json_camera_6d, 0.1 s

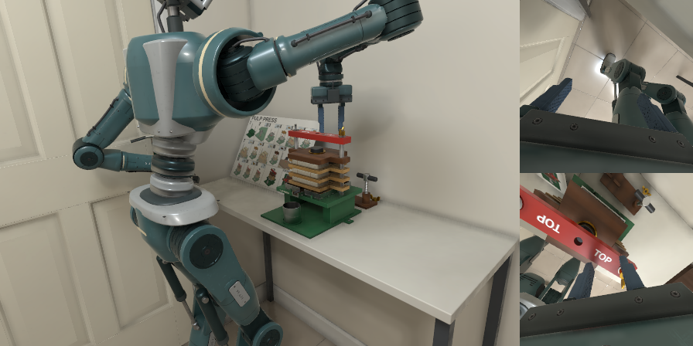R 210 -133 985, 7 96 29, 100 -5 -5, 43. L -265 172 1254, 11 97 20, 82 3 -57, 110. Base. Camera 1239, -7 -95 -30
{"right": {"position": [0.210, -0.133, 0.985], "rotation": [0.035, -0.290, 0.956, 0.997, -0.052, -0.052], "gripper": 0.043}, "left": {"position": [-0.265, 0.172, 1.254], "rotation": [0.560, -0.227, 0.797, 0.821, 0.025, -0.570], "gripper": 0.110}, "base": [0.000, 0.000, 0.000]}

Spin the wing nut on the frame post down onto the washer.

{"right": {"position": [0.227, -0.127, 0.966], "rotation": [-0.135, -0.281, 0.950, 0.989, -0.104, 0.110], "gripper": 0.044}, "left": {"position": [-0.264, 0.172, 1.254], "rotation": [0.560, -0.228, 0.797, 0.821, 0.024, -0.570], "gripper": 0.110}, "base": [0.000, 0.000, 0.000]}
